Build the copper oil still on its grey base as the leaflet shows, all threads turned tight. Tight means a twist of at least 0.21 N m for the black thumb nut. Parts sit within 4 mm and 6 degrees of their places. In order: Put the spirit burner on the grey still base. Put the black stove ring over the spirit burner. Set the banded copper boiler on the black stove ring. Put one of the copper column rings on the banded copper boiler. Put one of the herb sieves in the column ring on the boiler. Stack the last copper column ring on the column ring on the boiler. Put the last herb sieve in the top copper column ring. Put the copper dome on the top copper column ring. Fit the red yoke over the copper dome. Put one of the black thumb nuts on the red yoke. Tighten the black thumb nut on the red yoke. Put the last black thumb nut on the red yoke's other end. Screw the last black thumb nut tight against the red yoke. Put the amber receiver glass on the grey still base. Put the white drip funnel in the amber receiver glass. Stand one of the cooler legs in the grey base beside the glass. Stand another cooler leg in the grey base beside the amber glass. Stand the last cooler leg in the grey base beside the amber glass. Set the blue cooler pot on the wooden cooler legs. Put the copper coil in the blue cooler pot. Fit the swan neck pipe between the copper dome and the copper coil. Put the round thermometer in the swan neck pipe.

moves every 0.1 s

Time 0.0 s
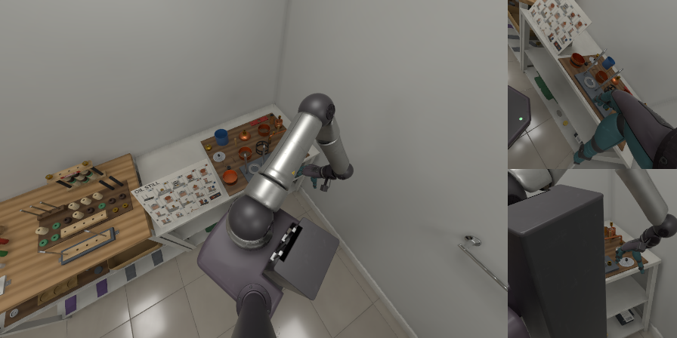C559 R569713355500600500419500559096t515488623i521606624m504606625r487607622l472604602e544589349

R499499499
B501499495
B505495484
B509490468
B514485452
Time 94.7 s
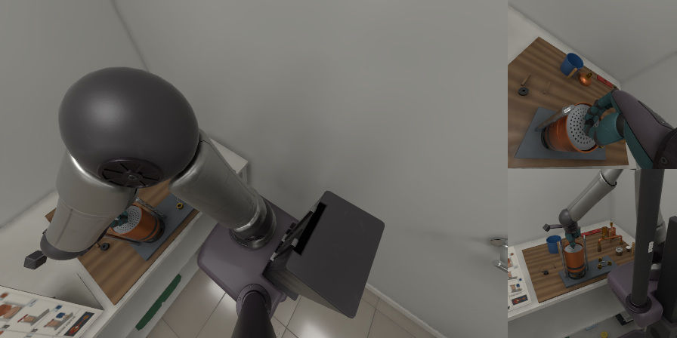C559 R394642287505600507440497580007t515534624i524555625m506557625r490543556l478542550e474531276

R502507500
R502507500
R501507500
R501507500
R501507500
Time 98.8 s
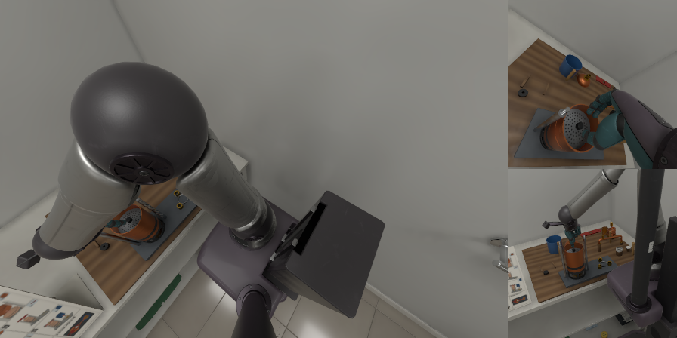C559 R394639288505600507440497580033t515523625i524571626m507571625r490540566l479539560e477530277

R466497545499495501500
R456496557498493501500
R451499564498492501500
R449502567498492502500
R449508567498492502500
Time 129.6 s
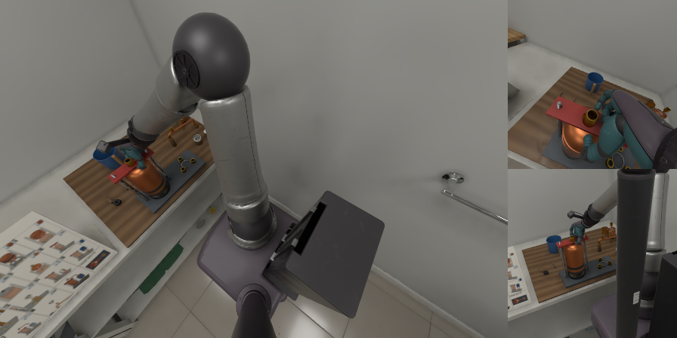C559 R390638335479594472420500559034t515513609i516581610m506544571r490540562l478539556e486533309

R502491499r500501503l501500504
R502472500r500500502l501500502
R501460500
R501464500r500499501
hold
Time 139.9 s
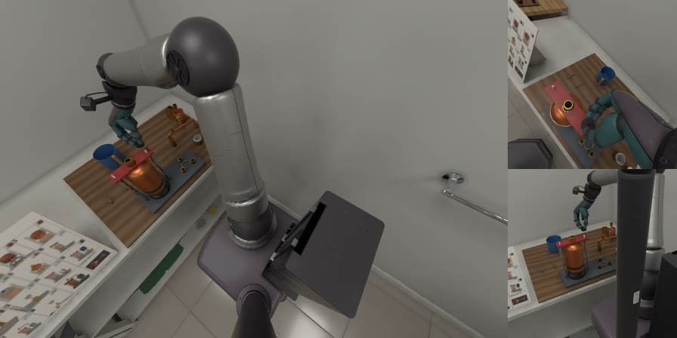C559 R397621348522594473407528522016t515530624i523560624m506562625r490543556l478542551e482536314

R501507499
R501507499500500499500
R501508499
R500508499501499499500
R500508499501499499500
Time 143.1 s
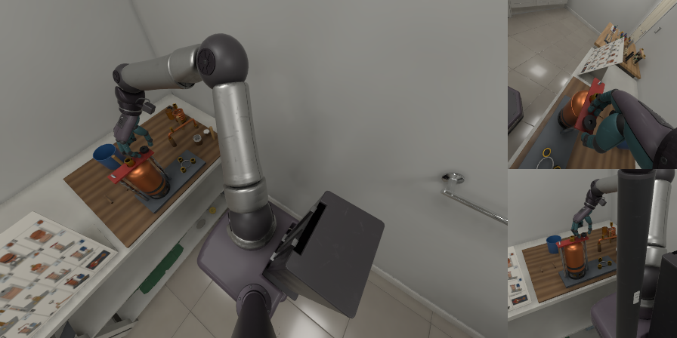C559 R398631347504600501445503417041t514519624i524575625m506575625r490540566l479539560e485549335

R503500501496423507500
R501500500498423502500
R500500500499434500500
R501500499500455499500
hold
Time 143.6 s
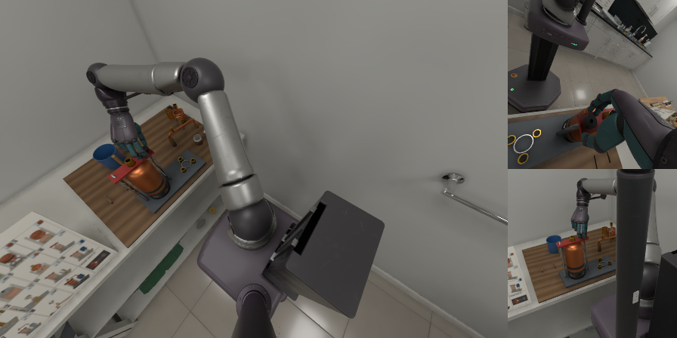C559 R399631347499600500528500404041t514519624i524575625m506575625r490540566l479539560e471564345

hold
hold
hold
hold
R500500499500501500500t501510500i500490500m500490500
R501500499500503500500t501511500i500489500m500489500
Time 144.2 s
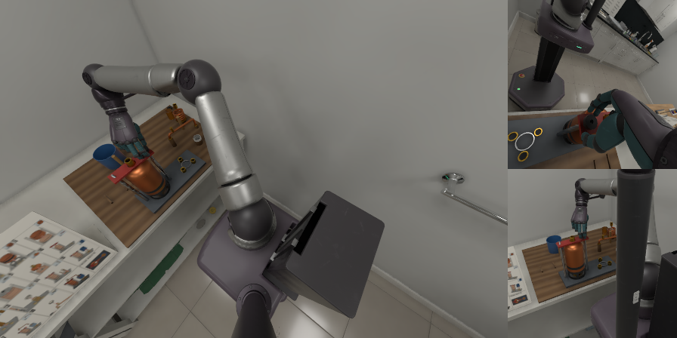C559 R399631347500600500532500405037t515521624i524573625m506573625r490540566l479539560e468565345

R501500500500505500500t500510500i500489500m500488500
R501499500500509500500t500499500i499500500m500500499
R501499500500526500500t501510497i499497498m500496497r500500499l500501498
R501500500500545500500t502521493i498492497m500491496r500500497l501500497
R501499500500562500500t503525491i498488496m500488495l501500497
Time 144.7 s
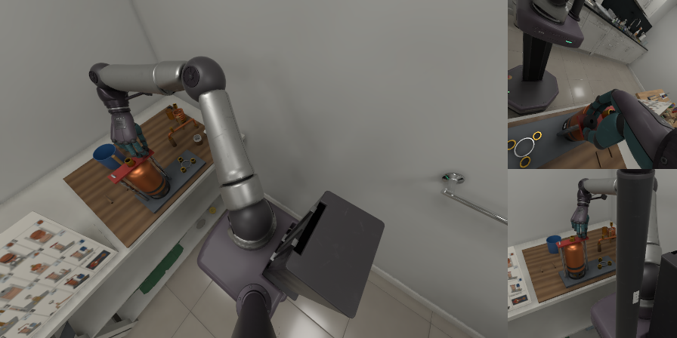C559 R399631347500600500510500401023t515529623i523566625m506566624r490540564l479539558e473562344

R501498499500570501500t503523492r500500497l501500497
R501498499500573501500t503524491i499486496m499487495r500500497
R501498499500574501500r500500497l500500498
R501499500499574501500r500500497l500500498
R500499500500574501500
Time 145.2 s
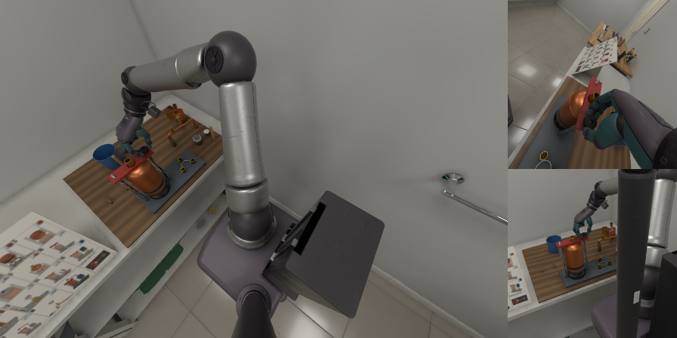C559 R398631347501600500425501434021t515529624i525565625m505565624r490540560l479539554e490546332

R500499500500574501500i497488497m500489496r500501497l500501498
R501499500501572500500
R501499500501563501500
R501499501501553501500t502525491i498488496r499501499l500501499
R501499501501545501500
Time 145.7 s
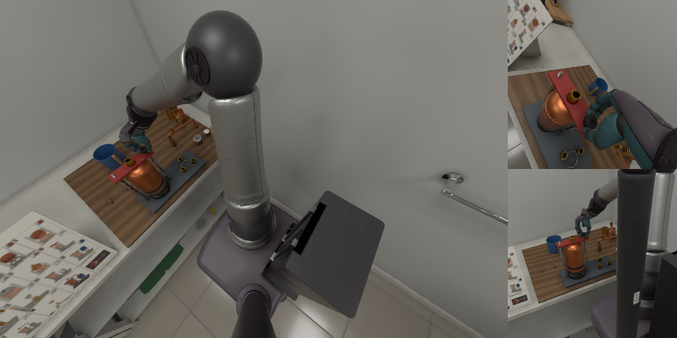C559 R399631347501600500402501519021t515529623i523565625m505565624r490541557l479540552e490532307

R500499501500541501500
R500499501500538501500r500502499l500501499
R500499501500537501500
R501499501500536500500
R501499501500538500500
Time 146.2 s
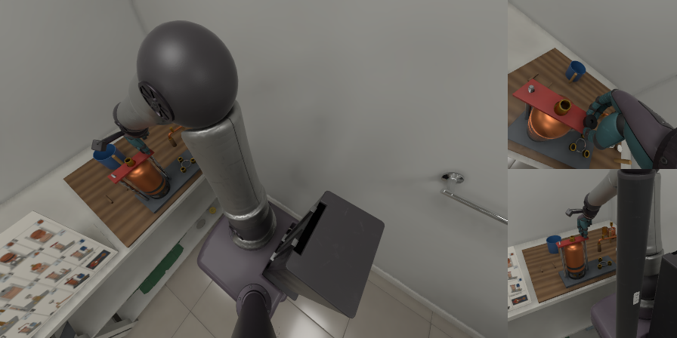C559 R398631347500600499424501565021t515529624i523565625m505565624r490543556l478542551e482530292

R501499501501542500500
R501498501501547500500
R501498501501553500500
R501498502501561500500
R501498502501568500500e452516493
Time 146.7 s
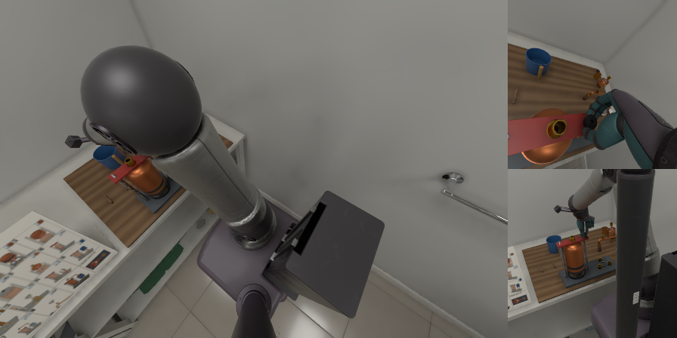C559 R399631347500600499476501597021t515529624i523565625m505565624r490543556l478542551e472531284

R501498502501572500500
R501499501501574500500
R502499501501574500500
R502499501500574500500
R502499501499574500500
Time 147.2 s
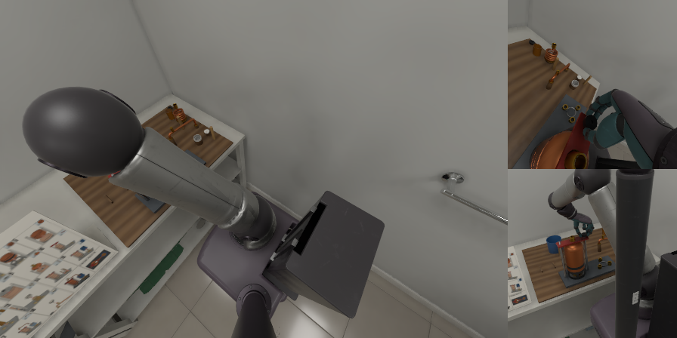C559 R399631348499600501567500574021t515528624i523564625m505564625r490543556l478542551e451541284

R502499501499574500500
R502499500499574500500
R502499500499566500500
R502498500498546500500
hold
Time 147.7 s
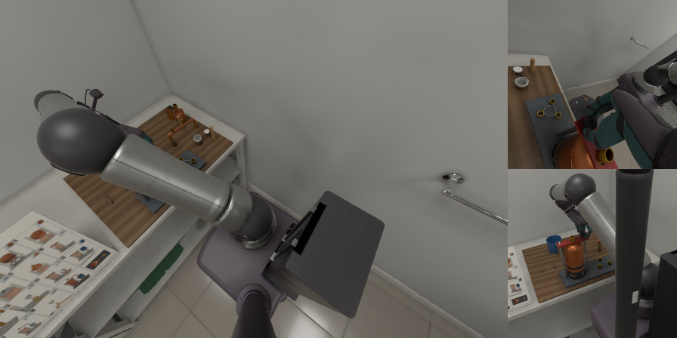C559 R399631347500600501600500493021t514528624i523564625m505565625r490543556l478542551e437554292

hold
hold
hold
hold
R502499501499499501500t502516496i499493498m500494498
R502499501499497501500t500503500i500499500m500499500
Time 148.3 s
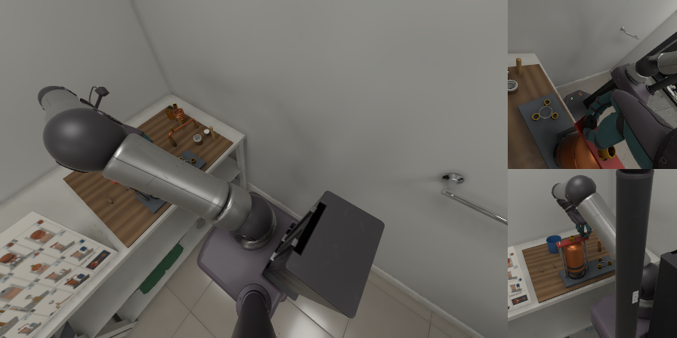C559 R399631347501600501599500485022t514528624i523564625m505565625r490543556l478542551e436555294

R501499500499495501500t500498500i500502500m500502500
R501499500500491501500t500497500i500504500m500504500
R501499500500472501500t500493500i500508500m500508500r500499501l500499501
R501500500500451501500t500492500i500508500m500508500r500499502
R501499500500433500500t501495500m501505500r500498506l501498505e533467474
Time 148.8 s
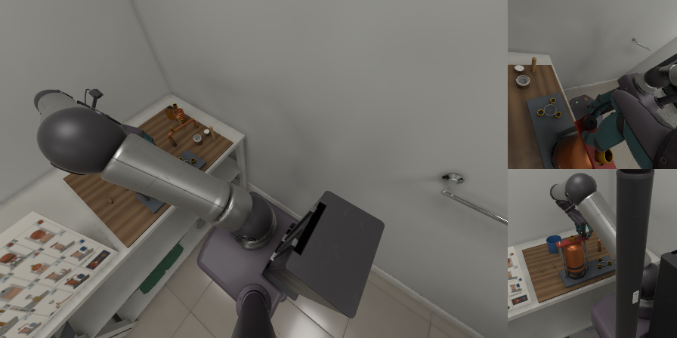C559 R399631347499600500600501508037t514520624i524573625m505573625r490542557l478541552e438552290

R501499500500424500500r500499504l501499503
R501499500500421499500r500499507l501499506
R501499500501419500500r500499505
R501499499501419500500r500499503l500499504
R501499498501419500500r500500501
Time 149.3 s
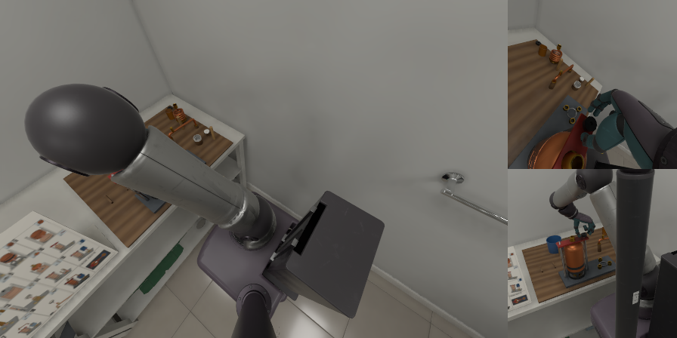C559 R399631348500600500544501590041t515518624i524575625m506574625r490540565l479539559e457538283

R501500498500422500500r500500501
R501500498500426500500
R501499498500435501500
R501499499501445501500
R502498500501454502500
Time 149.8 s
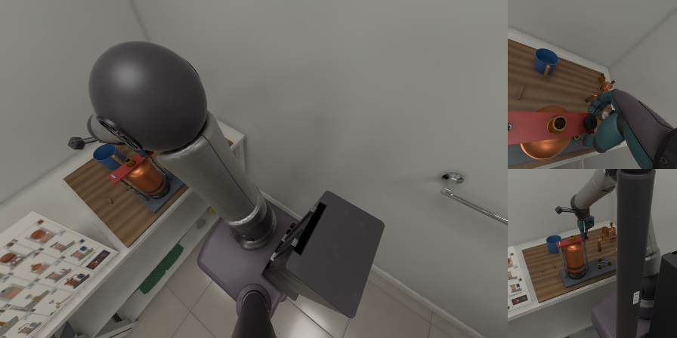C559 R398631347501600499453502588041t515518624i524575625m506574625r490540566l478539560e476530286

R501498501501459502500
R502498502500462502500
R501498502501463501500
R501498502501463501500
R501498501501463501500
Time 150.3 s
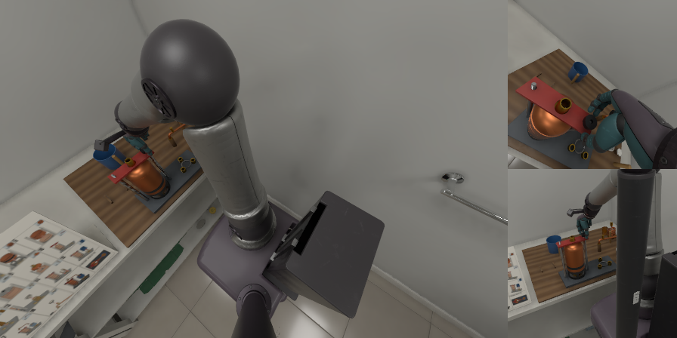C559 R398631347501600500415501553041t515518624i524575625m506574625r490540566l478539560e484530295

R501499500500460501500
R501498500500452501500
R501498500499443501500
R500497501499434502500
R501497501499427502500
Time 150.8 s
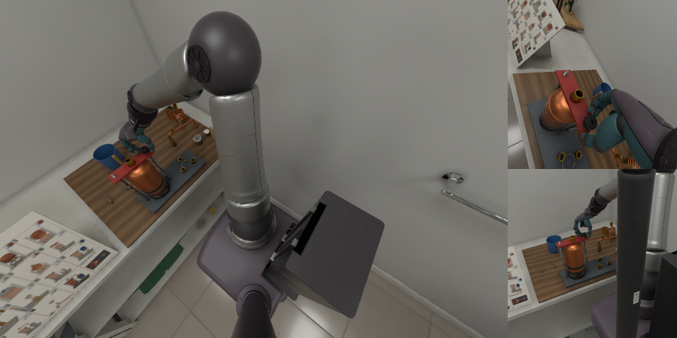C559 R398631347501600500400501490041t515518624i524575625m506574625r490540566l478539560e491535315

R501498501500422502500
R502499501500420501500
R503500501500420500500
R503501501500420499500
R503502501500420499500
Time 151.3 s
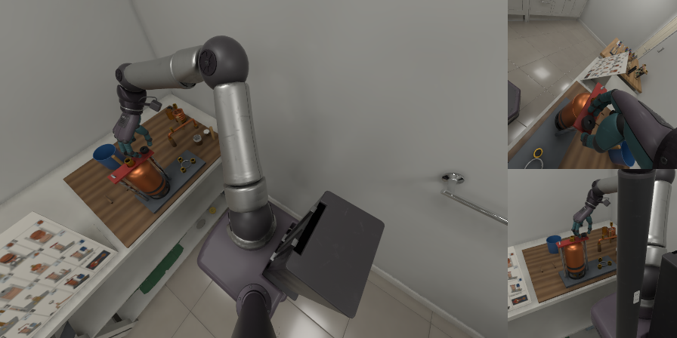C559 R398630347499600500459500409041t515518624i524575625m506574625r490540566l478539560e483552339

R502502500501421499500
R501502500500439498500
R501501499501462498500
hold
hold
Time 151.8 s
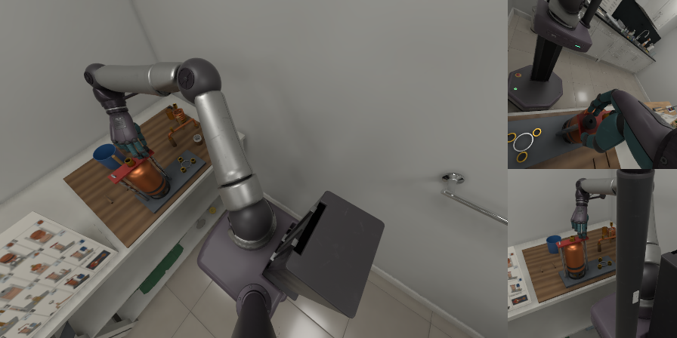C559 R399631347499600500531500405041t515518624i524575625m506574625r490540566l478539560e469564344

hold
hold
hold
hold
R501499500500502500500t500509500i500491500m500491500
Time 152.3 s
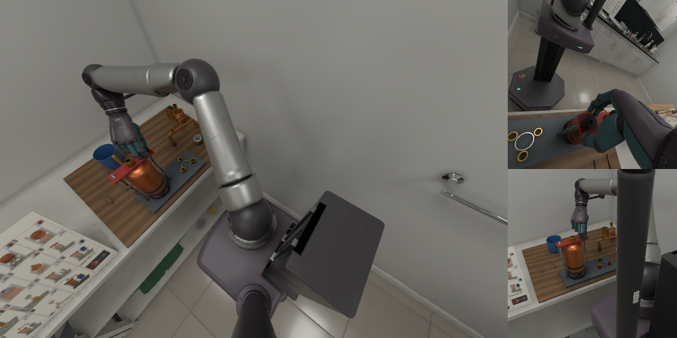C559 R399631347500600500532500405040t515519624i524574625m506574625r490540566l478539560e468564344

R501499500500503500500t500512500i500489500m500488500
R501499500500505500500t500511500i500489500m500488500
R501500500500509500500t500501500i500500499m500500499
R501500500500526500500t501510497i499497498m499496497r500500498l501501498
R501500500500545500500t502521493i498491497m499491495r500500497
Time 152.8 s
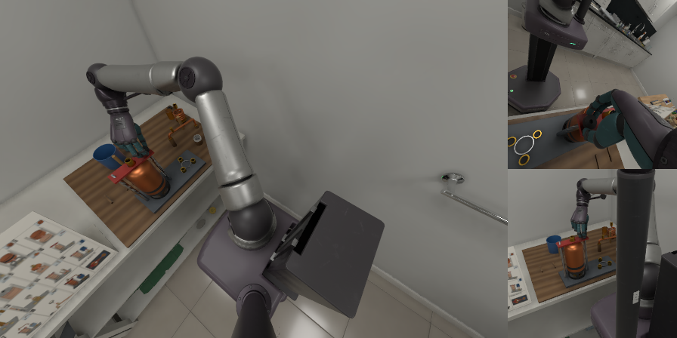C559 R399631347500600500517500402023t515528624i524567625m506566625r490540565l479539559e470563344

R502499500500562500500t503525491i498488497m499488495r500500497l501500497
R501499499500570501500t502523491r500500497l501500497
R501499499499573501500t502524491i498485496m500486495r500500497
R501498499499574501500r500500497l500500498
R501498499500574501500t502525491i498486496r500500497l500500498
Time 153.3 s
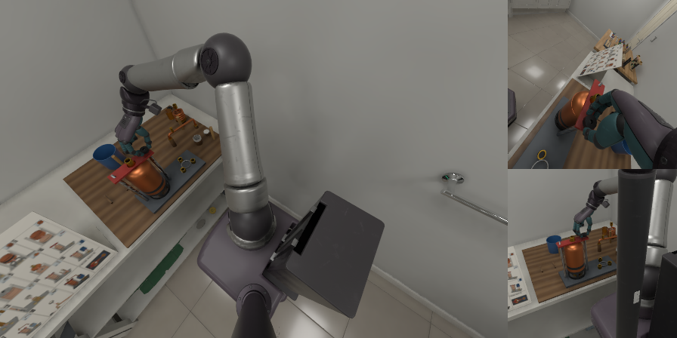C559 R398631347500600500432500427022t515528624i524565625m506565625r490540560l479539555e487549335

R501499500500574500500
R501499500500574500500m500488495r500501497l500501498
R501499500500572501500
R501499501501563501500
R501499501501553501500i498488496r499501499l500501499
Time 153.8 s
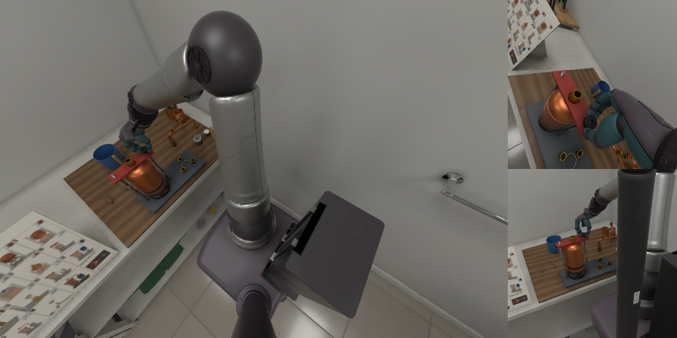C559 R398631347501600499401501512022t515528624i524565625m506565625r490541557l479540552e490533311

R501499501501545501500
R501499500501541500500
R501499500501538500500r500501499l500501499
R501499500500537500500
R501499500500536501500
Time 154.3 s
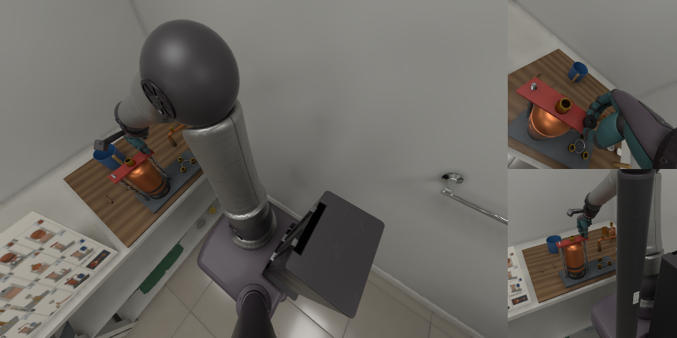C559 R399631347501600499421501561022t515528624i524565625m507565625r490542556l478542551e484530294

R501499500500538501500
R501499501501542500500
R501499501501546500500
R501499501501551500500
R501499501501559500500
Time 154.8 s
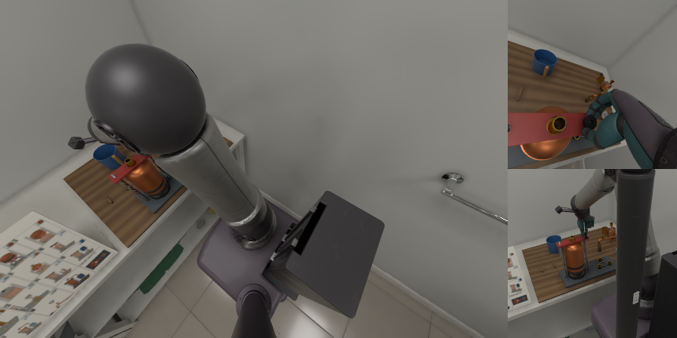C559 R399631347500600499467501595022t515528624i524565625m507565625r490542556l478542551e475530285

R501499501501566500500
R501498501501571500500e445522495
R501499501501574500500
R501499501500574500500
R501499501500574500500
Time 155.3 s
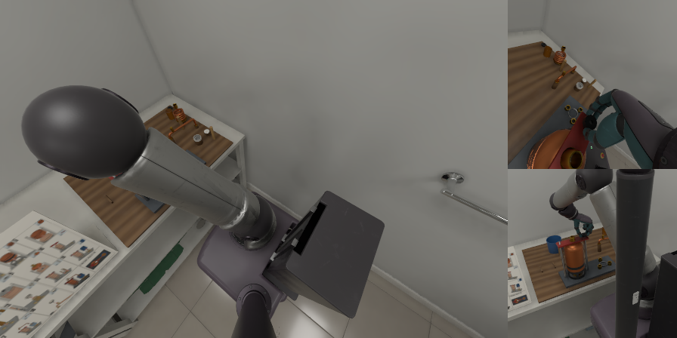C559 R399631348499600500558500582022t514528624i523565625m507565625r490542556l478542551e456538282

R502499501500574500500
R502499501499574500500t504527490m499489496r500501500
R502499501499574500500
R502499501498568500500
R502499501498548500500
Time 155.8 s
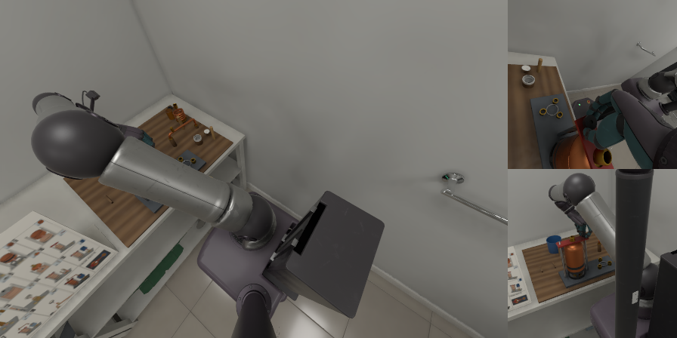C559 R399631347500600501600500500022t514528624i523565625m506565625r490543556l478542551e438553289

hold
hold
hold
hold
hold
R502499500499499501500t503518495i499492498m500492498
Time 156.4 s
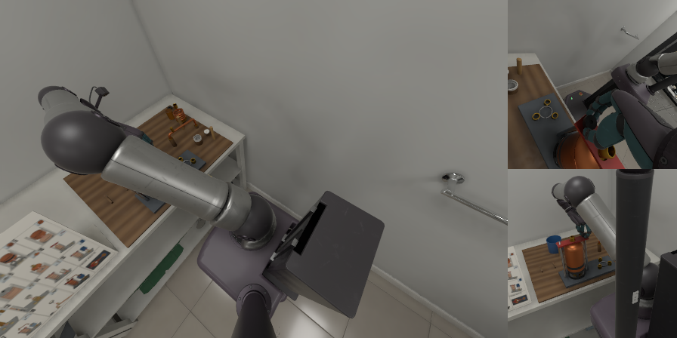C559 R399631347500600501599500485022t515528624i523565625m506565625r490543556l478542551e435556293

R502499501499497501500t501504499i500498499m500498499
R502499501499496501500t500499500i500501500m500501500
R501499501500491501500t500497500i500504500m500504500
R501499501500473500500t500494500i500507500m500507500r500500501l500500501
R501499500500451500500t500491500i500508501m500509500r500498504l501498503
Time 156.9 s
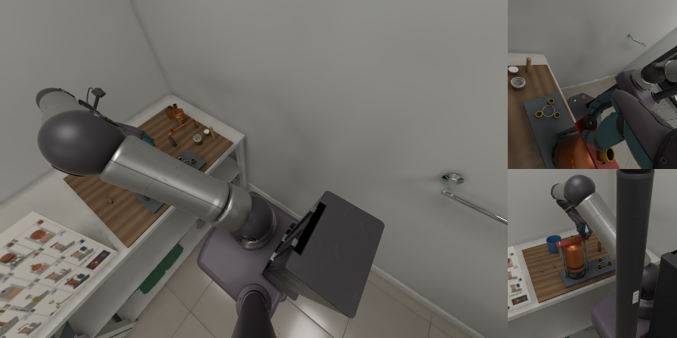C559 R399631347500600500600500500033t515522624i524571625m506571625r490543557l478542551e436555291

R501499499500433500500t500494500i500505500r500499503l501497504
R501499499500424500500t500498500m501503500r500498506l500499503e545460474
R501499500500420500500i500501500r500500504l500500502
R501499500500419500500r500500504l500500502
R501500499500419500500r500500502
